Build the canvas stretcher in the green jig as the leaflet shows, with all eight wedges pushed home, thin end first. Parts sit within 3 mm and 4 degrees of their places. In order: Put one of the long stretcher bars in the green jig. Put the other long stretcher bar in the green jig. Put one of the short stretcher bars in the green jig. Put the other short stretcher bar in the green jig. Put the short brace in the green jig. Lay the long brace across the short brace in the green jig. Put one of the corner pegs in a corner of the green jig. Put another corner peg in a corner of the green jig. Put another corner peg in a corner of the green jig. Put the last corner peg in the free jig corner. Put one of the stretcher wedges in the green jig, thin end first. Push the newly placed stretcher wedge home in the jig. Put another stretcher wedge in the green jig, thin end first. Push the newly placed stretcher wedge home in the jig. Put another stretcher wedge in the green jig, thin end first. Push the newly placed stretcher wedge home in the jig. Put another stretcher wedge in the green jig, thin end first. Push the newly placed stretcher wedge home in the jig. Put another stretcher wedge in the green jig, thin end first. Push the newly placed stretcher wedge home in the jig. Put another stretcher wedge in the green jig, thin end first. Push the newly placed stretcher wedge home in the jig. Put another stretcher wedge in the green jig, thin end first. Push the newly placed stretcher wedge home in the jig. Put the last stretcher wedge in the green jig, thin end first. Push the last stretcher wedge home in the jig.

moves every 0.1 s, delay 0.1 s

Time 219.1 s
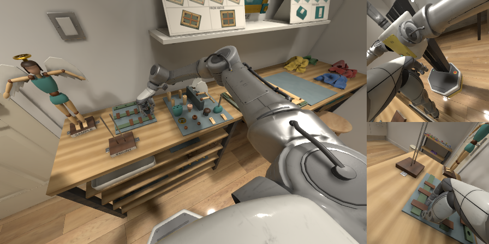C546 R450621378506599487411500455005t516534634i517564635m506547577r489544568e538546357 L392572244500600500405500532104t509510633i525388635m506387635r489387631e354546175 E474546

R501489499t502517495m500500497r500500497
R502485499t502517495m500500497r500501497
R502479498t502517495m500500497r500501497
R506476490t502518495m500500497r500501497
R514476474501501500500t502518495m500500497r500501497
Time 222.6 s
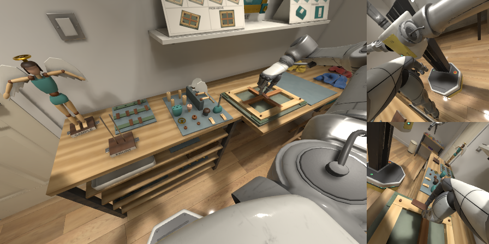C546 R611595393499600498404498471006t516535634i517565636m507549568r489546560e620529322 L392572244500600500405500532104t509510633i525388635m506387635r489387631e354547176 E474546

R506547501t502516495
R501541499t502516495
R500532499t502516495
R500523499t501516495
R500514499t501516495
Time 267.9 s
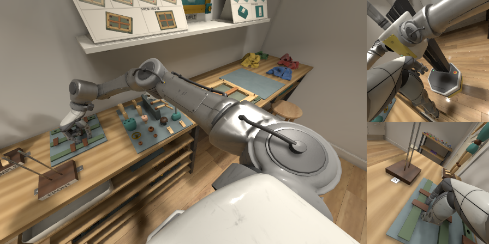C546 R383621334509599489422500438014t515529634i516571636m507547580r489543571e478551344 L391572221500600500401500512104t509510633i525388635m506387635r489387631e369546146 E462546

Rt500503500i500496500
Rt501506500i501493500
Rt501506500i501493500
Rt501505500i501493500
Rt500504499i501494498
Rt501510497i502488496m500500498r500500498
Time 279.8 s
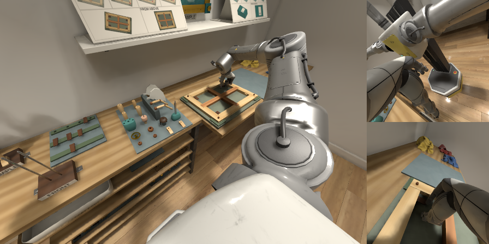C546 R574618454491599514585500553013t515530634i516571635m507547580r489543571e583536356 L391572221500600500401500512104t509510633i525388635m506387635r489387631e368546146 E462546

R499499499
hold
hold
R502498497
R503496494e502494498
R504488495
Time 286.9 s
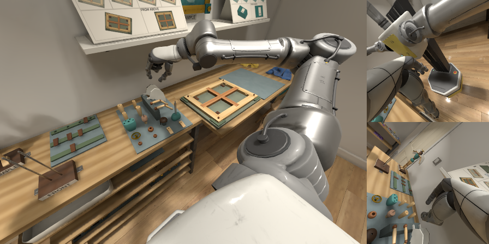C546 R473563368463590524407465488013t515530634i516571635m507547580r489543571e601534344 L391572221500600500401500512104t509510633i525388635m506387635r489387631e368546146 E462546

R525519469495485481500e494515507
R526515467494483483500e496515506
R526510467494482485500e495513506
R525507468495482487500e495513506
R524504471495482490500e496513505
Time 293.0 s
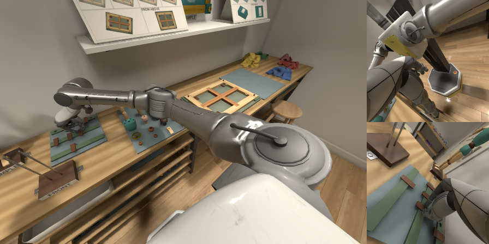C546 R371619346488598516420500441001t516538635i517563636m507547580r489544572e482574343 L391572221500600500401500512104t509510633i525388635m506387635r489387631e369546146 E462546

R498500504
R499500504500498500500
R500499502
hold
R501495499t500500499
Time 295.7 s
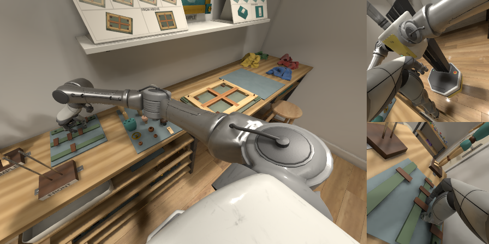C546 R367621350488598517420500440014t515529635i517572636m507547580r489544572e477572340 L391573221500600500401500512104t509510633i525388635m506387635r489387631e369546146 E462546

Rt501506500i500495500
Rt501505500i500494500
Rt500501499i500498499
Rt500507497i501492497m500500499r500500498
Rt501514495i502486495m500500496r500500497
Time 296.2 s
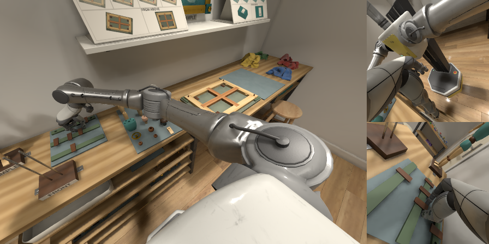C546 R367621350488598517420500440006t516534634i517567636m507547580r489544572e477572340 L391573221500600500401500512104t509510633i525388635m506387635r489387631e369546146 E462546

Rt502518494i503484494r500500497
R501497499t502517495i503484495m500500497r500500497
R501496499t501517495m500500497r500500497
R502493500t501516495m500500497r500500497
R502489500t501516495m500500497r500500497
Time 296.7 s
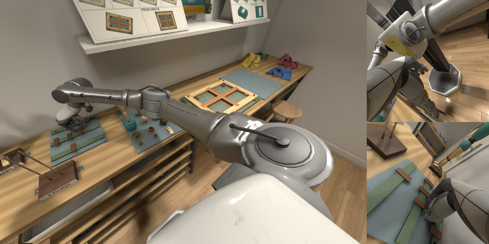C546 R367620350488598517420500440004t516536634i518566635m507547575r489544566e477572340 L391573221500600500401500512104t509510633i525388635m506387635r489387631e369546146 E462546

R502484499t501516495i502484494m500500497r500501497
R502478499t501516495m500500497r500501497
R508472493t501516495m500500497r500501497
R517467481500498500500t501516495m500500497r500501498
R526465469501496501500t501516495m500501497
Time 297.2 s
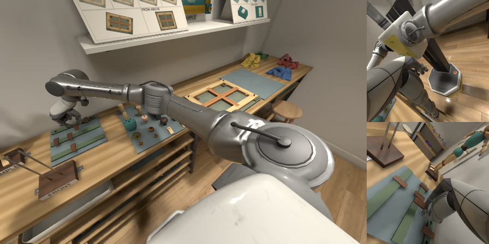C546 R369610348488598517420500440005t516536634i517566635m507547570r489545561e479568342 L391573221500600500401500512104t509510633i525388635m506387635r489387631e369546146 E462546

R534466459501496501500t501516495r500501499e528496522
R538467454500496500500t501517495
R539468452500495500500t501517495
R538469453500495500500t502517495
R538470454499495500500t502517495
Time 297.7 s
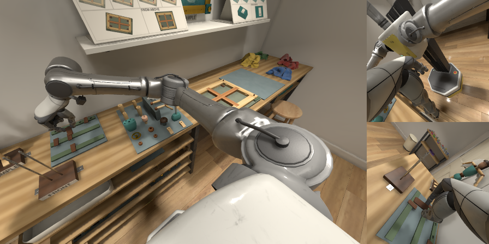C546 R386593326484597518425500434005t516536634i517566635m507548568r489546560e492566353 L391573221500600500401500511104t509510633i525388635m506387635r489387631e369547146 E462546

R535471457499495500500t502517495
R531474462500496499500t502517494
R526478467500496499500t502517494
R521483474t502516494
R515488483499498500500t501516495
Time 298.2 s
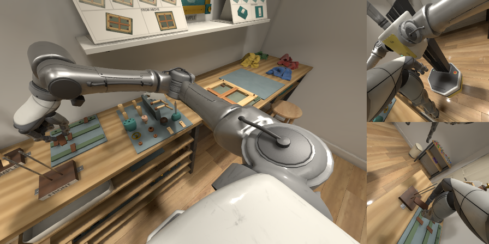C546 R402580307482597518430500428005t516536634i517566635m507548568r489546560e498562357 L391573221500600500401500512104t509510633i525388635m506387635r489387631e369547146 E462546

R508494492t501516495
Rt501516495
Rt502516495
Rt502516495
Rt502516495 B502497496
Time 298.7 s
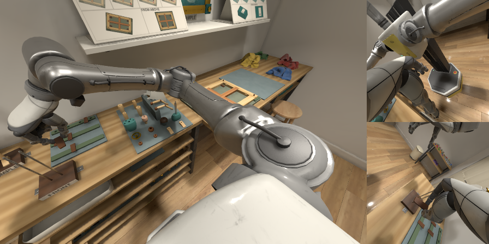C546 R404578304482597517431500428005t516536634i517566635m507548568r489546560e498561357 L391573221500600500401500512104t509510633i525388635m506387635r489387631e369546146 E462546

Rt502516495 B507490484
R502499501500500500500t502516495 B514480467
Rt502516495 B521469450
Rt502516495 B526461439
Rt502516495 B529457432
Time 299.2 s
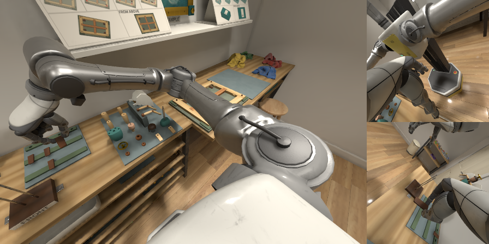C546 R405578305483597517431501428005t516536634i517566635m507548568r489546560e495561355 L392573222500600500401500511104t509510633i525388635m506387635r489387631e370546142 E462546

Rt502516495 B529457431
Rt502516495 B527459435
Rt502516495 B523465444
Rt502516495 B517474458
R501499498t502516495 B510486476
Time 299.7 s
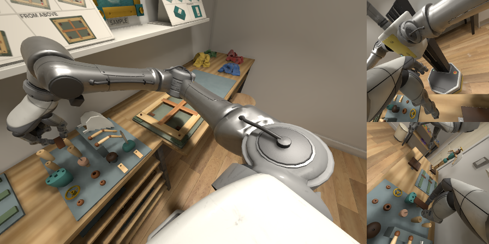C546 R404578303482597517431500428005t516536634i517566635m507548568r489546560e495560354 L391572220500600500401500512104t509510633i525388635m506387635r489387631e369546141 E462546

Rt502516495
Rt502516495
Rt502516495
Rt502516495
Rt502516495
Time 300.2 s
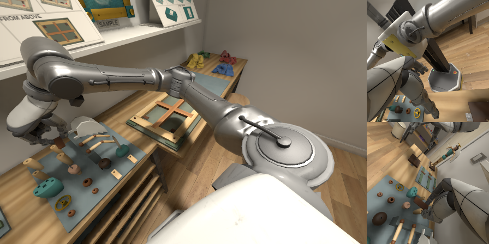C546 R404578304482597517431500428005t516536634i517566635m507548568r489546560e498561357 L391573221500600500401500512104t509510633i525388635m506387635r489387631e369547147 E462546

Rt502516495
Rt502516495
Rt502516495
Rt502516495
Rt502516495
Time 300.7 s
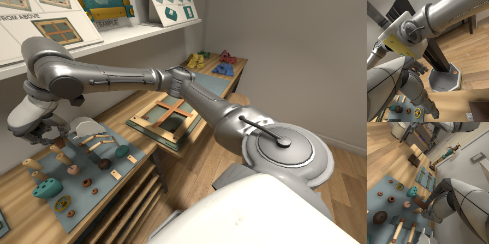C546 R404578304482597517431500428005t516536634i517566635m507548568r489546560e498561357 L391573221500600500401500512104t509510633i525388635m506387635r489387631e369547146 E462546

R503499501t502516495
R509499506t502516495
R516499513500499500500t502516495
R526499523500497501500t502516495
R535499531501497501500t502516495
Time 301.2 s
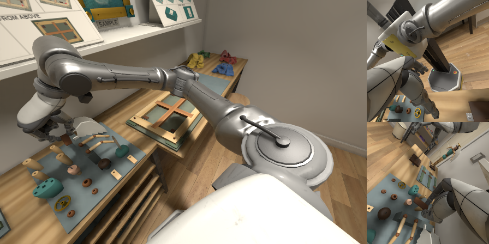C546 R408578307482597517432500427005t516536634i517566635m507548568r489546560e502561359 L391573221500600500401500511104t509510633i525388635m506387635r489387631e369546146 E462546

R543499538501497500500t502516495
R547499543501496500500t502516495
R549499545500495500500t502516495
R550500545500495500500t502516495
R550499545501496500500t502516495
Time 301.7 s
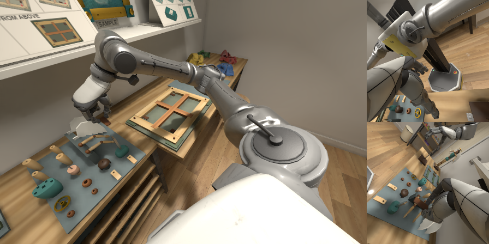C546 R430577328479596516437500422005t516536634i517566635m507548568r489546560e527563366 L391573221500600500401500511104t509510633i525388635m506387635r489387631e369547146 E462546

R550499545501496500500t502516495
R550499545501496500500t502516495
R550500546501496500500
R550500546501496500500
R550499545500496500500
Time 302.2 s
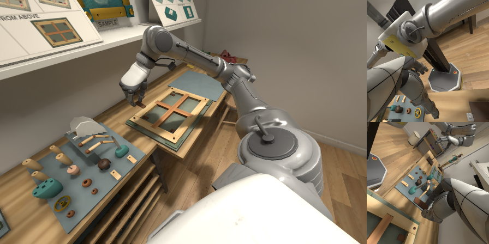C546 R456578352476596516443500418005t516536634i517566635m507548568r489546560e557562366 L391573221500600500401500511104t509510633i525388635m506387635r489387631e368547146 E462546

R550499545500496499500
R549499545501496499500
R549499545501496500500
R550500545501496500500
R550500545501496500500
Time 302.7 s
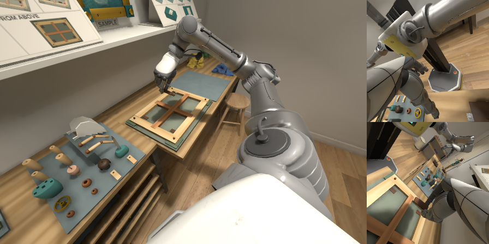C546 R481577375474595515449500414005t516536634i517566635m507548568r489546560e576560360 L391573221500600500401500511104t509510633i525388635m506387635r489387631e368547146 E462546

R549499545501496500500e513491495
R549499546501496500500e508490497
R549501545501495500500
R547508543501495500500
R542520538501495500500e498499501
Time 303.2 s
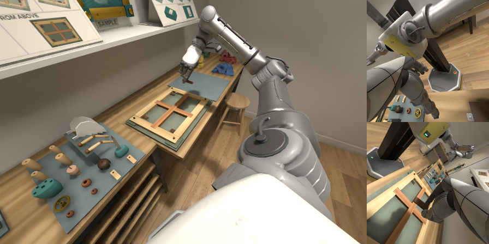C546 R505577399470595514457499410005t516536634i517566635m507548568r489546560e584556357 L391572221500600500401500511104t509510633i525388635m506387635r489387631e368546146 E462546

R528539525501495499500e499504500
R513554510501496499500e502513498
R503559501501496500500
R501555499501497500500
R500545499
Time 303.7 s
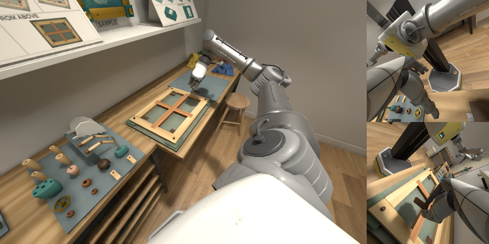C546 R515601407469594512464500407005t516536634i517566635m507548568r489546560e584561357 L391572221500600500401500512104t509510633i525388635m506387635r489387631e368547146 E462546

R500537499
R500527499500501499500
R501519499
R501509499
R500503499500500500500
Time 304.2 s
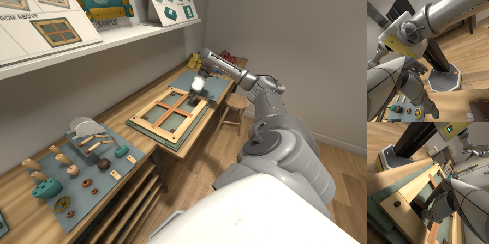C546 R515617407470595511464500407005t516536634i517566635m507548568r489546560e584570356 L391572221500600500401500512104t509510633i525388635m506387635r489387631e368547146 E462546

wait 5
R500499499
hold
hold
hold
R501500499499501501500
hold
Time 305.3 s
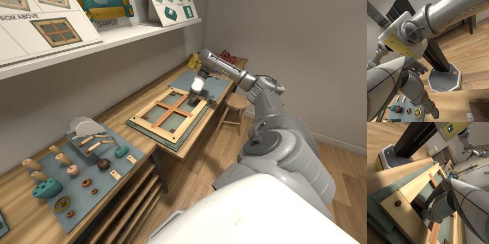C546 R515618407469595511464499407005t516536634i517566635m507548568r489546560e583571356 L391572221500600500401500512104t509510633i525388635m506387635r489387631e368547146 E462546

R502500499
R501499499500500501500
R501500499
R502500499
R503499498
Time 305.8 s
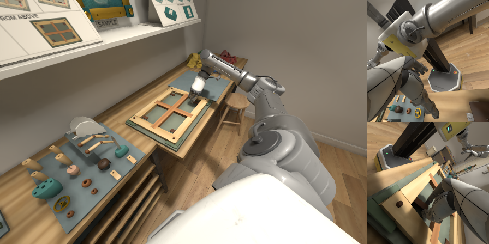C546 R515619407468594510463498407005t516536634i517566635m507548568r489546560e584571355 L391572221500600500401500512104t509510633i525388635m506387635r489387631e368547146 E462546

R504499498
R504499498
R505500497
R505500497
hold
